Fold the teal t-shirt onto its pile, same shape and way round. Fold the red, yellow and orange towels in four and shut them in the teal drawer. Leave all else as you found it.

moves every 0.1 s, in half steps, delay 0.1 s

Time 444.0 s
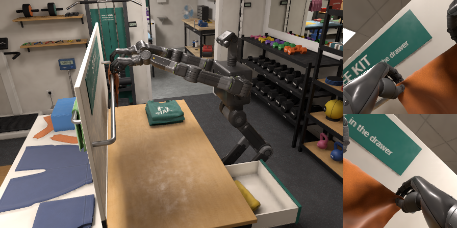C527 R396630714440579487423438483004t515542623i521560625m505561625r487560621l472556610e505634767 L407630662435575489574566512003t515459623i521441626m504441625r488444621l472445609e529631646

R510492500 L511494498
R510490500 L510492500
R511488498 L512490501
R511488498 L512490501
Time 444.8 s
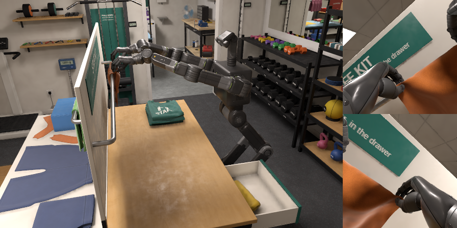C527 R398628715440579487423439483003t515542623i521559625m505560625r487560621l472556610e506633769 L409628662436576489575565512003t515459623i521442626m504442625r488445621l472445609e530629642

R507494497 L509494498
R507494497 L509496498e502494498
hold
hold
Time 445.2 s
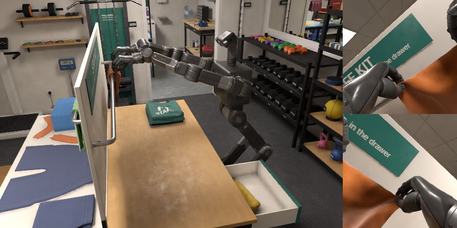C527 R399627715440579487423439483003t515542623i521559625m505560625r487560621l472556610e506632769 L409627663436576489575565512003t515459623i521442626m504442625r488445621l472446609e530628641

hold
hold
hold
hold
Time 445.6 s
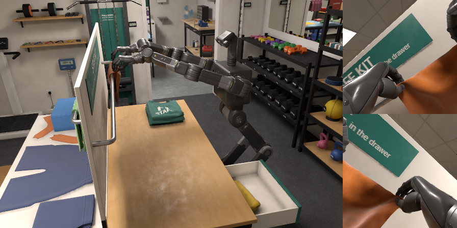C527 R399627715440579487423439483003t515542623i521559625m505560625r487560621l472556610e506632770 L410627662436576489575565512003t515459623i521442626m504442625r488445621l472446609e530628641

hold
hold
hold
hold
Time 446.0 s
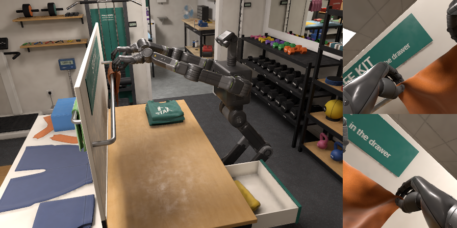C527 R399627715440579487423439483003t515542623i521559625m505560625r487560621l472556610e506632770 L410627663436576489575565512003t515459623i521442626m504442625r488445621l472446609e530628641

hold
hold
hold
hold
hold
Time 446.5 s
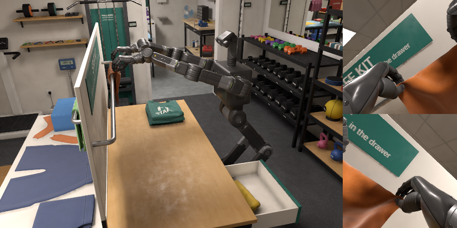C527 R399627715440579487423439483003t515542623i521559625m505560625r487560621l472556610e506632770 L410627662436576489575565512003t515459623i521442626m504442625r488445621l472446609e530628641

hold
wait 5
R512488501t501512496i499491497m500497499 L512486501500498500500t502488496i500509497m500503499r500501500
R518478502t503522490i499485495m500494498r500498500 L518476502500496498500t503478490i500514494m500506497r500502499
R524470503t504530484i499481492m500491496r501497499 L524470501501496496500t504470484i499519492m500509496r500503499
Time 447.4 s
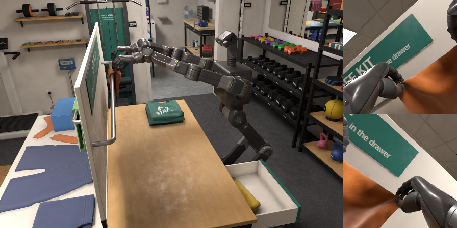C527 R399626715440579487423439483003t515542623i521560625m505560625r487559621l472556610e506632770 L410626663436576488575565513002t515459623i521442626m504442625r488445621l472446609e530627641

R528472504 L528472502501496494500t504470484r501503499
R530474504i498481492r500498499 L530474502501496494500i498519492
R532478505m500492497r500499500 L532476505501496496500
R533480507 L534482503501496496500t505470484
